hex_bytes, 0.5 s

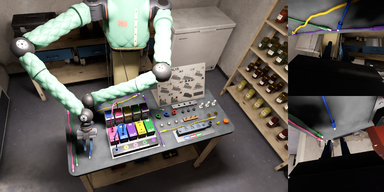R -257 1124 516, 8 80 -59, 99 0 13, 26. L -250 1124 917, 15 70 70, -98 0 21, 26. Base. Camera 1210, 6 76 65, 100 -8 0

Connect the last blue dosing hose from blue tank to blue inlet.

8C27FE8FA7FA7F8805C368E58078E2800800800C36800800800
